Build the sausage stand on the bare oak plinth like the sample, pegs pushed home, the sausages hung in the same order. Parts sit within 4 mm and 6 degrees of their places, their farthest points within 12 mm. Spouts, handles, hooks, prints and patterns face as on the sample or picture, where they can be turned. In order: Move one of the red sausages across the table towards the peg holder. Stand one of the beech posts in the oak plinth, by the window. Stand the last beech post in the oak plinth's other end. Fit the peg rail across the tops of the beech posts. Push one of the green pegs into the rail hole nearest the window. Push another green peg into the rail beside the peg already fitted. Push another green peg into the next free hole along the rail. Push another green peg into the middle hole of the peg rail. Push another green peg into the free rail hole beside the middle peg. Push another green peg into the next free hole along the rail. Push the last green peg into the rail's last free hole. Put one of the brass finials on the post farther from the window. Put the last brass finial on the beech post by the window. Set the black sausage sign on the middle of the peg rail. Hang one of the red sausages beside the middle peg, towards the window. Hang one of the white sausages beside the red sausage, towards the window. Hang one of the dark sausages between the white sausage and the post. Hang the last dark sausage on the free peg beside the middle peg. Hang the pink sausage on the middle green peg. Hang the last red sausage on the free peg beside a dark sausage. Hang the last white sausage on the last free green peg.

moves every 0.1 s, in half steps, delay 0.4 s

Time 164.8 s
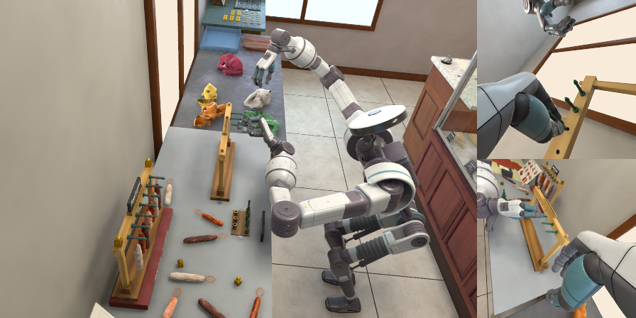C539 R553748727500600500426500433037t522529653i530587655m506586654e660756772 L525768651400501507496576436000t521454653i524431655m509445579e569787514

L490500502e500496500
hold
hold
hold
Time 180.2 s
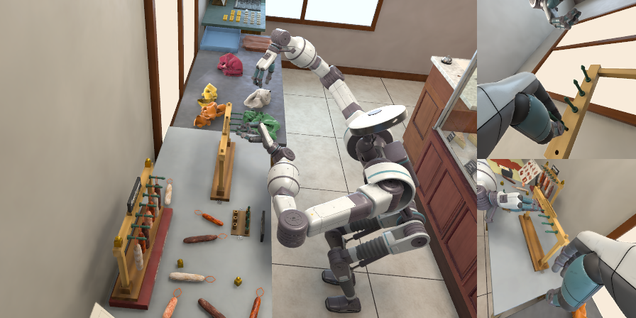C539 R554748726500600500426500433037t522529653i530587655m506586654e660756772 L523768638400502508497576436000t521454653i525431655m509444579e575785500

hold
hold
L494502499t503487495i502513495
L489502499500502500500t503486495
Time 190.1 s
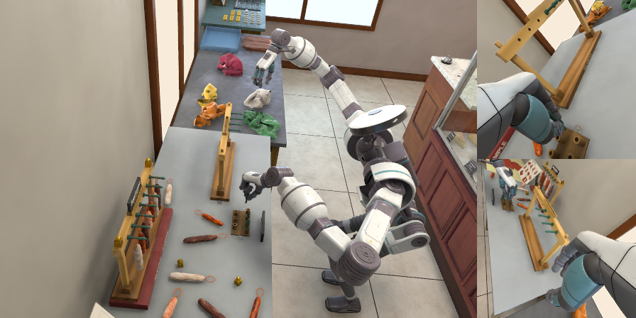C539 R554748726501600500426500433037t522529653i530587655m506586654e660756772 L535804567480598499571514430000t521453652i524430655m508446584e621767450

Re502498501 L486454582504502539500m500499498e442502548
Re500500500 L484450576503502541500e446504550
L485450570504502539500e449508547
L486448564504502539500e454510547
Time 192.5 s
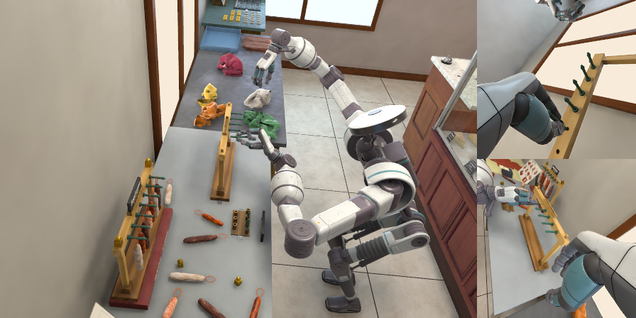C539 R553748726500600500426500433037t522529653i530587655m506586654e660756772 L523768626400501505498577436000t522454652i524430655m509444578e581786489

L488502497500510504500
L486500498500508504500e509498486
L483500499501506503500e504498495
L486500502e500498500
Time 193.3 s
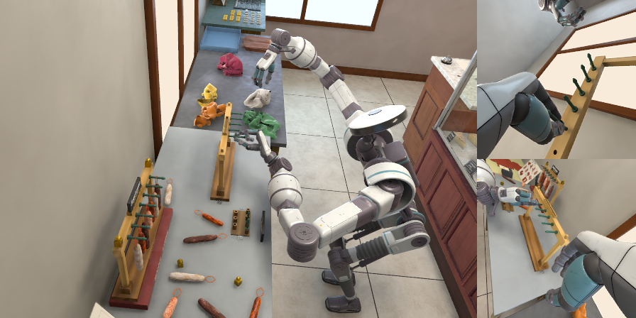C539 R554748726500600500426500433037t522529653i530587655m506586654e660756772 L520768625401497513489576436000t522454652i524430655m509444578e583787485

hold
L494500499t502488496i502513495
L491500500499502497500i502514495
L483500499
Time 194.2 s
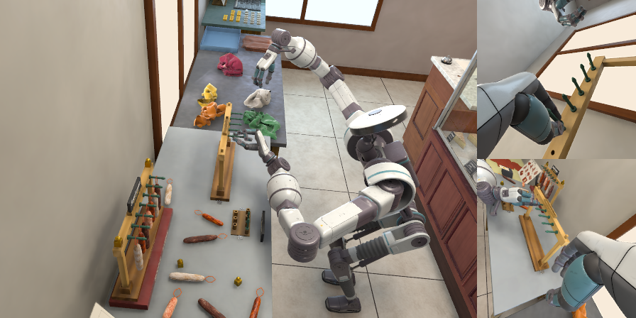C539 R554748726500600500426500433037t522529653i530587655m506586654e660756772 L519768626401498515489576436000t522453652i524431654m509444578e583786485

L468502498501500498500
L470502499t501487496
hold
L470504499500498500500
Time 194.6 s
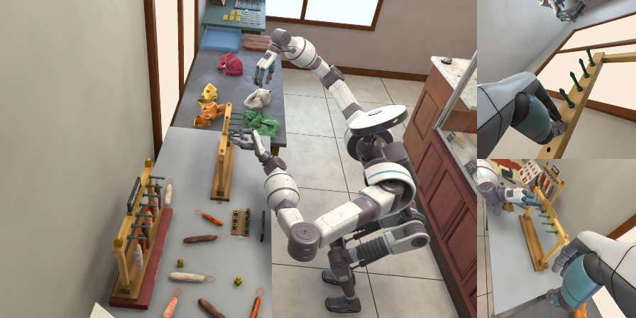C539 R554748726500600500426500433037t522529653i530587655m506586654e660757772 L514768626401499516489577437000t522453652i524431654m509444578e583786485

hold
hold
L477502498t501490497i502510496
L485502500t500497499i500503499
L491502500t500501500i500499500
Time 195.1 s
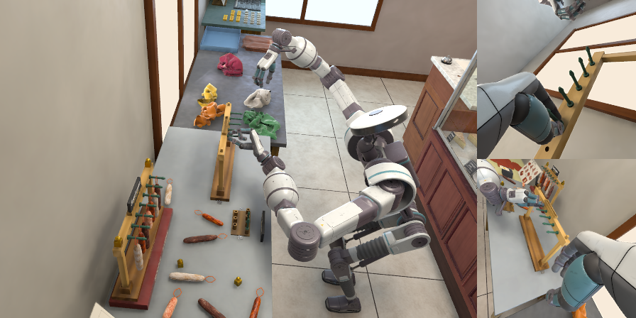C539 R554748726500600500426500433037t522529653i530587655m506586654e660757772 L513768626401501516490577437000t522453652i524430654m509444578e583786486

L498500499e499494502
Lt500501500
L498500499t500501500i500499500
L507500499t500503500i500497500
L518500500t500509501i499492500m500501503
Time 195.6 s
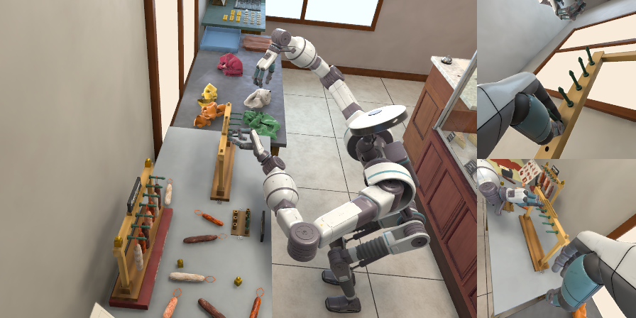C539 R554748726500600500426500433037t522529653i530587655m506586654e660757772 L513768626401501516490577437000t522453652i524429655m509444578e583786486

L538500498t500511501i499490500m500501505
L557500496t500507501i499493500m500503507e507496490
L564496495m500500509e508490488
L555490490500500496500t500501500m500499506
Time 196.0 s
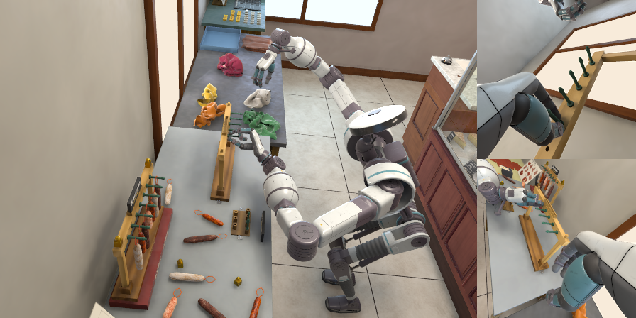C539 R553748727500600500426500433037t522529653i530587655m506586654e660757772 L513768626401500516490577437000t522455652i524427655m509444578e583785485

L527478480500502487500m500500504
L496464467497504479500m500500503
L466450455497506470500m500500503e540426448
L451442449497508463500e548412445
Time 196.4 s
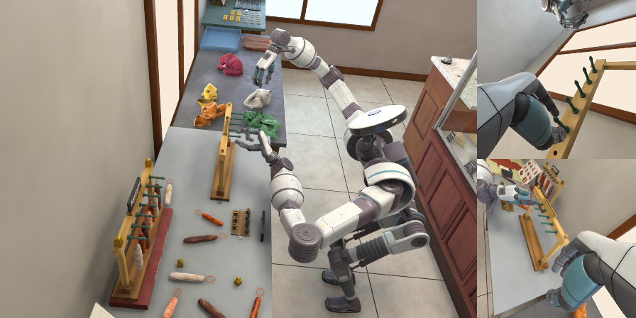C539 R553748726501600500426500433037t522529653i530587655m506586654e660756772 L522768625401500516490577437011t522465653i523419655m509447584e584785483

Re502498501 L451446444496508461500m500499502e551414449
Re502496501 L456456442496506461500e554420455
L468468441495504463500m500500501e554426459
L480488438495504463500e557434463
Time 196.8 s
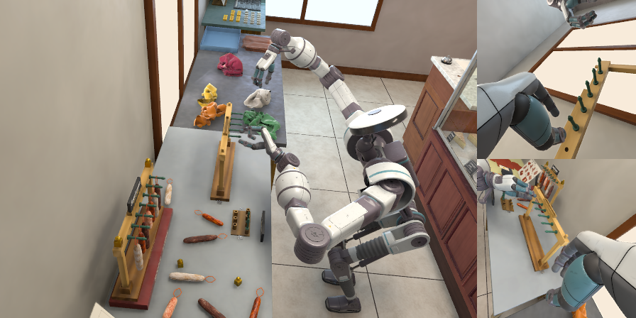C539 R553748726501600500426500433037t522529653i530587655m506586654e660756772 L524762619403515518500576436012t522465653i523418655m509446591e590776476

L490502436495502463500e558440465
L499514436495500463500e556450469
L511526434495496463500e548480467
L521542431494494462500e540514466
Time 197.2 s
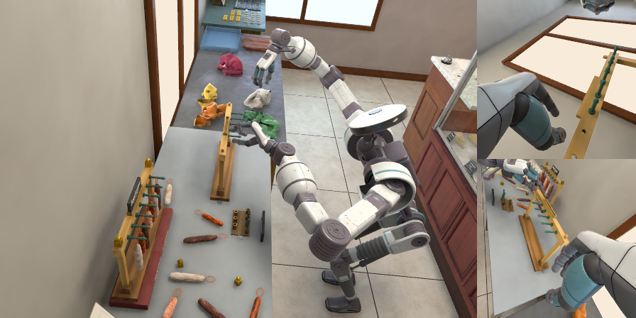C539 R554748726500600500426500433037t522529653i530587655m506586654e660756772 L516754607411541521517572433013t522465653i523418655m509445593e601759467

L527552429494496462500e539522468
L529558428493496464500e539528468
L531560428491494463500
L529560428492494461500
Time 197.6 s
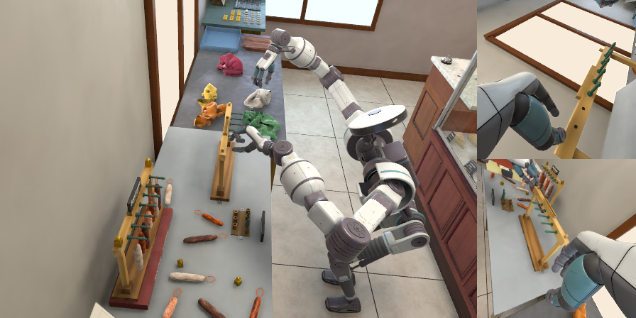C539 R554748727500600500426500433037t522529653i530587655m506586654e660757772 L516757593425563519535563431013t522465653i523418655m509446593e612751459

L528556427492496461500
L527556424492496461500
L523554422492494461500
L520554423492494461500
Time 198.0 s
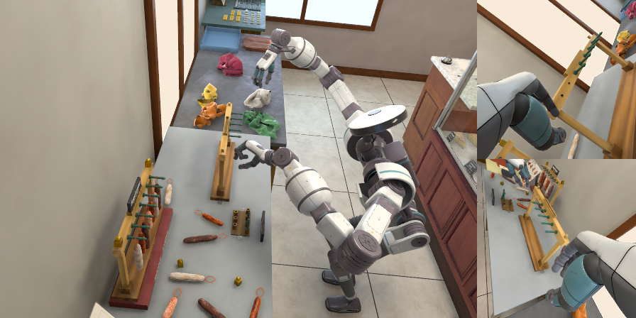C539 R553748726500600500426500433037t522529653i530587655m506586654e660757772 L523770577444582513553548430013t522465653i523418655m509446593e621756452

L519554423492496461500e520506490
L517554426492496461500e518502491
L514554438493496468500
L511554452494496475500
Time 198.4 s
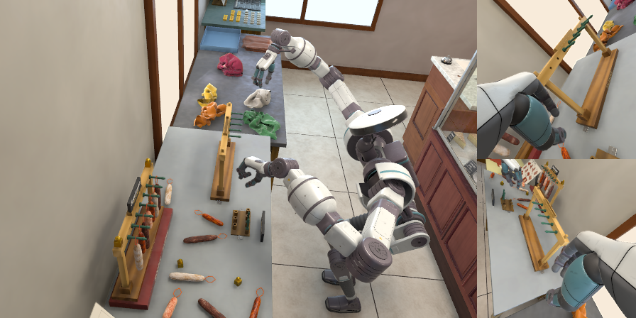C539 R554748727500600500426500433037t522529653i530587655m506586654e660757772 L529781563464593508564530429013t522465653i523418655m509446593e629759447

L506544472496498485500
L501530489
L500514500
hold
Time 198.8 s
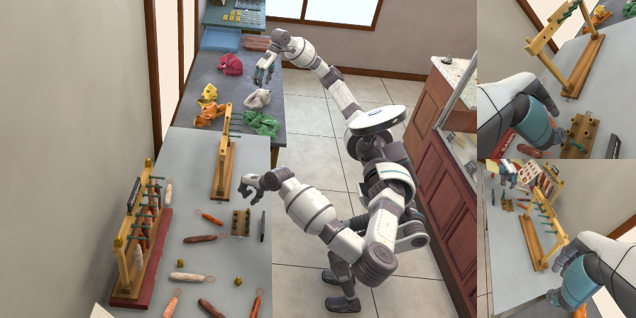C539 R554748726500600500426500433037t522529653i530587655m506586654e660757772 L535794546493600502572506431013t522465653i523418655m509446593e633761444

L500500500
hold
hold
L500504500
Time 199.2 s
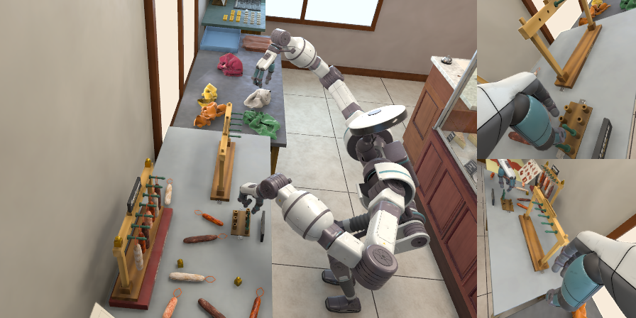C539 R553748726500600500426500433037t522529653i530587655m506586654e660757772 L536801542500600500572500431013t522465653i523418655m509446593e633764444

L500510500
L500518500
L500526500
L500530500
L500532500
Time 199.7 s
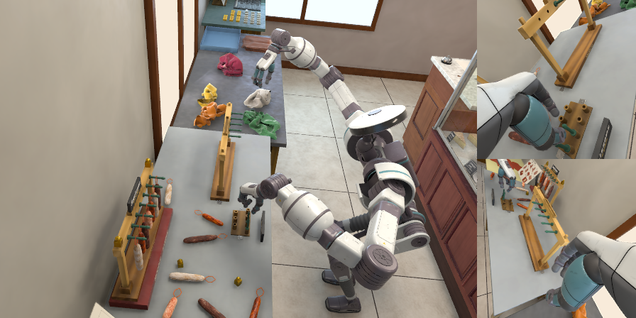C539 R553748726500600500426500433037t522529653i530587655m506586654e660757772 L536801542500600500573500431013t522465653i523418655m509446593e633764444

L500532500
L501532498
L500530500
L500532500e499502502
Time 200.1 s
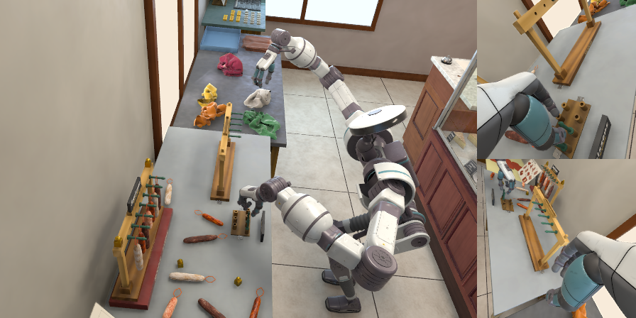C539 R554748726500600500426500433037t522529653i530587655m506586654e660757772 L536805542500600500572500431013t522465653i523418655m509446593e634765444

L500532500
L500526500500500500500
L502522501
L500512500
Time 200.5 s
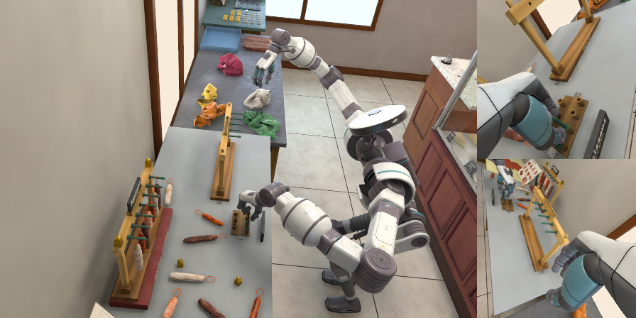C539 R553748726500600500426500433037t522529653i530587655m506586654e660757772 L536813542500600500573500431013t522465653i523418655m509446593e634767443

L500506500
Lt500499500i500501500
L500498500t500496500i500504500
hold
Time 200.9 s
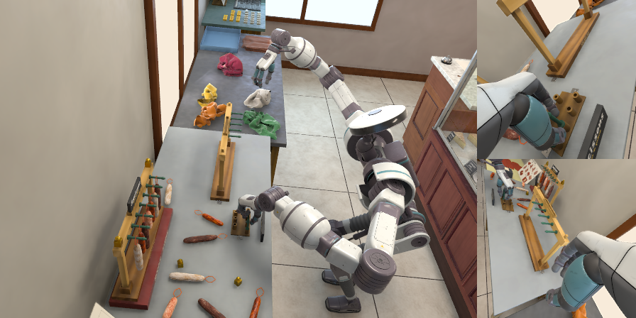C539 R553748726500600500426500433037t522529653i530587655m506586654e660757772 L536819542500600500573500431013t522465653i523418655m509446593e634768443

Lt499496500i500504500
L500502500t499497500i500504500
Lt500497500i501504500
Lt500496500i500504500
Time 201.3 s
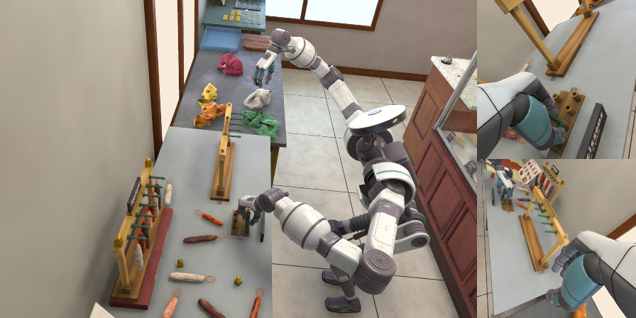C539 R554748726500600500426500433037t522529653i530587655m506586654e660757772 L536820542500600500573500431012t522465653i523419655m509446593e634768443

Lt500496500i500504500
Lt500496500i500504500
Lt500496500i501505500
Lt500496500i500501500
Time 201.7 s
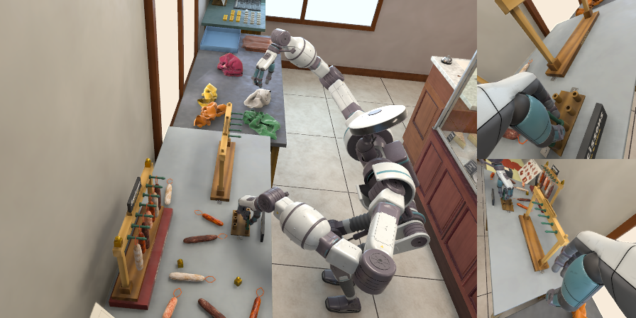C539 R553748726500600500426500433037t522529653i530587655m506586654e660757772 L536820542500600500573500431004t521460653i524425655m509446593e634769443

L500498500t500501500i500501500
L500492500t501497499i501505498m500500499
L500480500t501493498i502510497m500500496
L501464503t501489496i502512496
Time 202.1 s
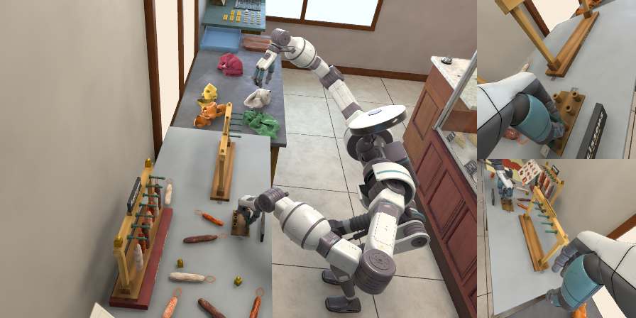C539 R554748726500600500426500433037t522529653i530587655m506586654e660757772 L536819542500600500573500431000t521456653i524428655m509446593e634769443

L500450504499500502500t501489496m500500496
L496444518499500511500m500500496e496482505
L493446534498500519500m500500496e494482504
L490454550498500528500m500500496e487480509
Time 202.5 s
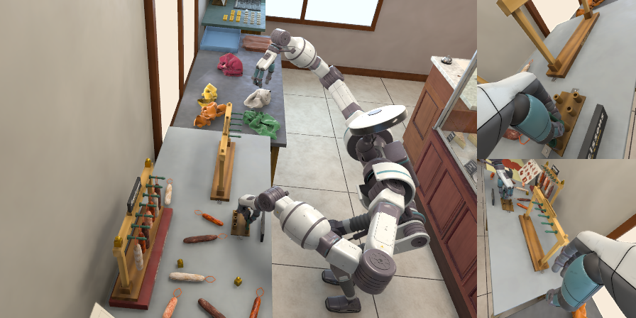C539 R553748726500600500426500433037t522529653i530587655m506586654e660757772 L536818542500600500573500431000t522455653i525430655m509446592e634768443

L486458562499500535500m500500496
L486462568499500539500
L487464571499500539500m500500496
L485466575499500539500
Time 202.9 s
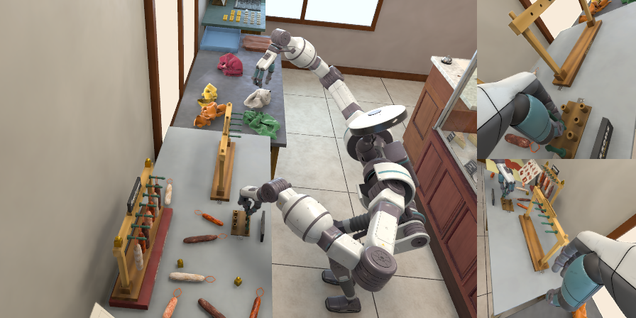C539 R554748726501600500426500433037t522529653i530587655m506586654e660757772 L535807546493600499572505431000t521454652i525431655m509446586e633765444

L485466579501502540500e457494526
L483470583501502540500t502490497m500499498e452494528
L483472585502500538500e443500533
L483474585504500539500e437506541
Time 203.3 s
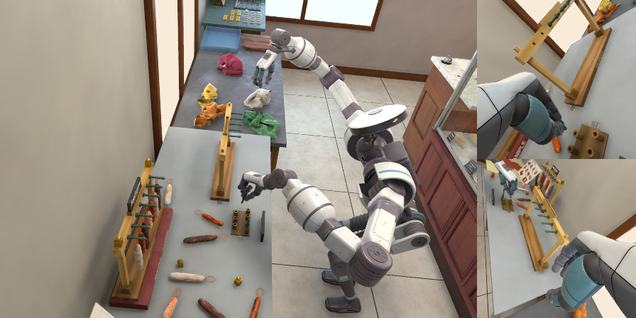C539 R554748726501600500426500433037t522529653i530587655m506586654e660756772 L530798559467594498569523431000t521454652i525431655m509446582e629762446

L483474585504500539500
L486474582503500541500
L490476577503500541500
L495476568504500539500e441534545
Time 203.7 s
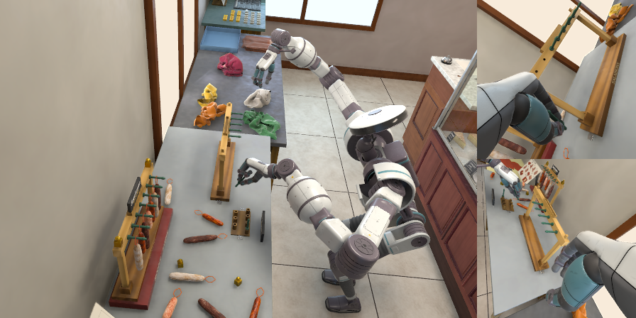C539 R554748726501600500426500433037t522529653i530587655m506586654e660757772 L526790577442581499560541431000t521454652i525431655m509445579e618761453

Re504494500 L501476560504502539500e451534543
L507476552503502541500e459536536
L513474544505502542500e465534537
L517480534504502539500e473538525
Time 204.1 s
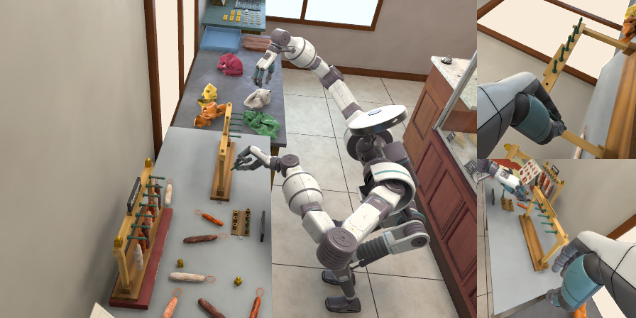C539 R554748726500600500426500433037t522529653i530587655m506586654e660757772 L522785592424565500547556432000t521454652i525431655m509444579e604765463

L519476526504502539500e480534519
L519478520502500538500
L517476517502500538500
L503482512502500529500
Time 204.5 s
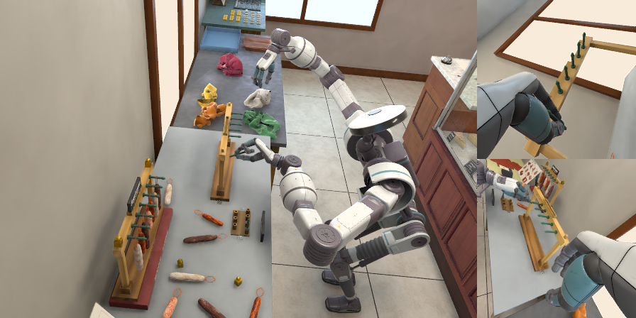C539 R554748726501600500426500433037t522529653i530587655m506586654e660756772 L523777606407537503526570434000t521454652i525431655m509444579e594772471

L485490508501500521500
L474498503499500511500
L477502502e497500505
L487500500e499494502
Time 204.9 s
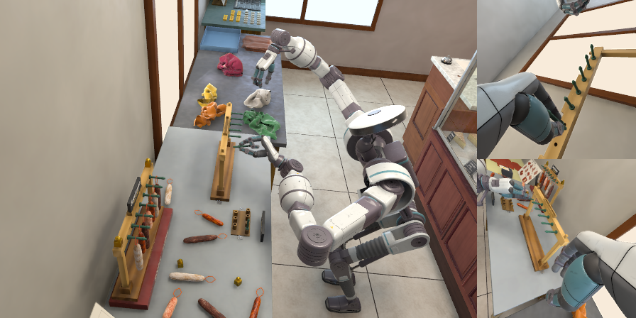C539 R553748726500600500426500433037t522529653i530587655m506586654e660756772 L527770611401510505505576435000t521454652i525431655m509444579e590779475

Le500496500
hold
hold
L496500498500502500500
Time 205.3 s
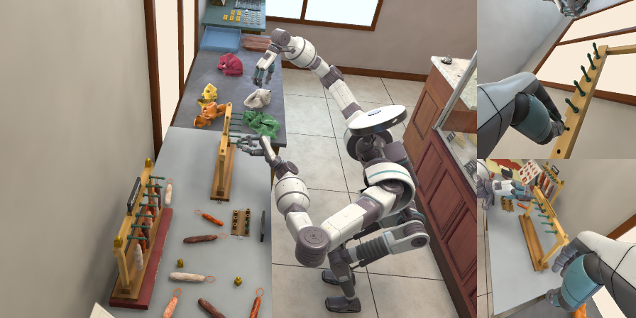C539 R553748726501600500426500433037t522529653i530587655m506586654e660756772 L523769613400501505497577436000t521454652i525431655m509444579e589781477

L496500498501506503500
L493500497501508503500
L488500497501510503500
L484500497499508502500
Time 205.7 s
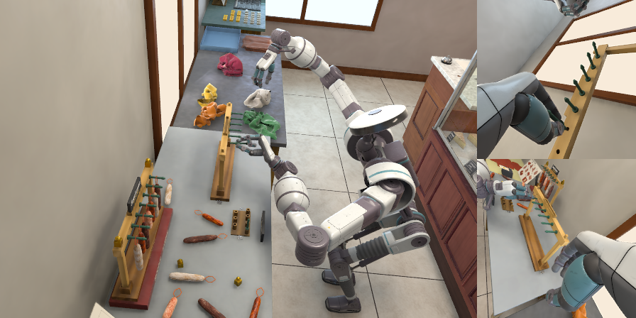C539 R553748726500600500426500433037t522529653i530587655m506586654e660756772 L523768613400501506497577436000t521454652i525431655m509444579e589781477

L482502500
L484500501
L488500501
Le499496502
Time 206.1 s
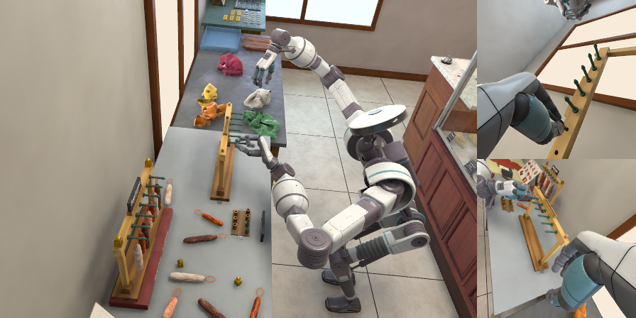C539 R554748726500600500426500433037t522529653i530587655m506586654e660756772 L521768612401499511492577436000t521454652i525431655m509444579e591782475

hold
hold
hold
L496500500501500498500t503487496i502513495
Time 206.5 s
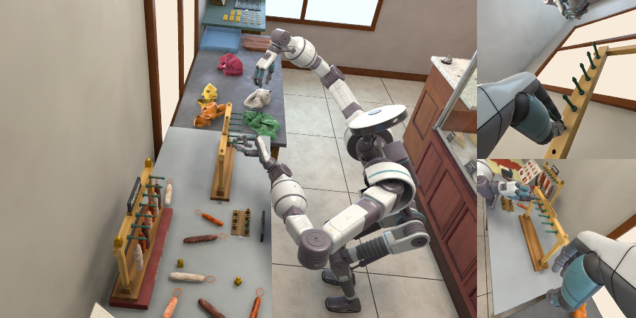C539 R554748727500600500426500433037t522529653i530587655m506586654e660756772 L518768613401499512491576436000t521454652i525431655m509444579e591782474

L491500500i502514495
L485500500499502497500t503486496
L476502500
L467502500501500498500e494494508
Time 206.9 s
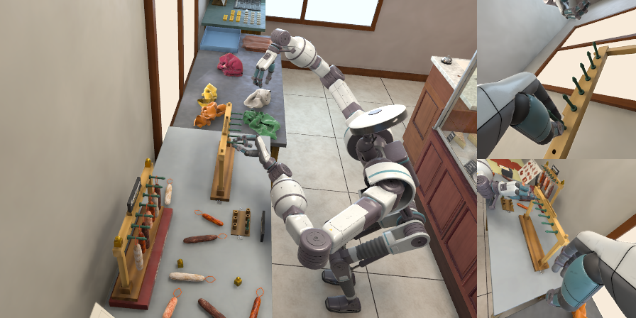C539 R554748726500600500426500433037t522529653i530587655m506586654e660756772 L518768613401499512491576436000t521454652i525431655m509444579e591782475

L458504500501498498500t501487496
L453504500499498497500
L452504499
L459502498
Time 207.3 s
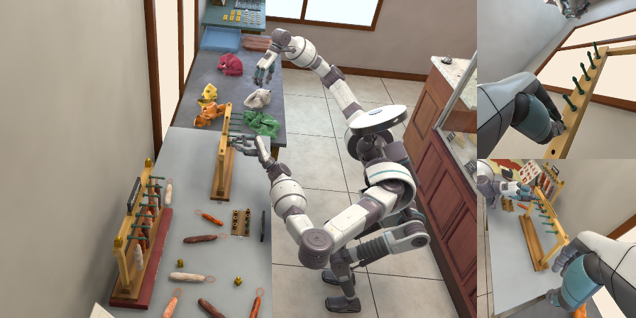C539 R554748726500600500426500433037t522529653i530587655m506586654e660756772 L517768613401500514491576436000t522453652i524431654m509444579e591781474

L467504500
L472504498
hold
hold
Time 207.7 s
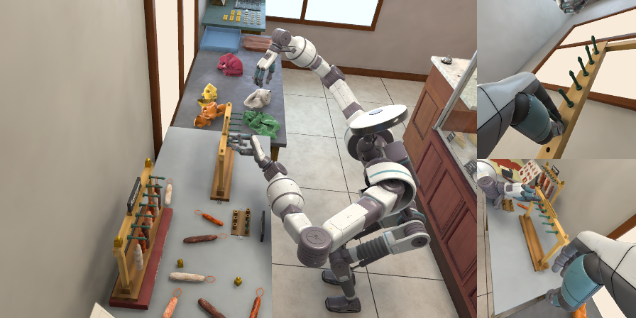C539 R554748726500600500426500433037t522529653i530587655m506586654e660756772 L512768613401502513493576436000t521453652i524431655m509444579e590781476

L478502499t502490497i502511496
L485502500t501497499i501504499
L491502500t500501500i500499500e498494499
L496500500
L497500501t500501500i500499500
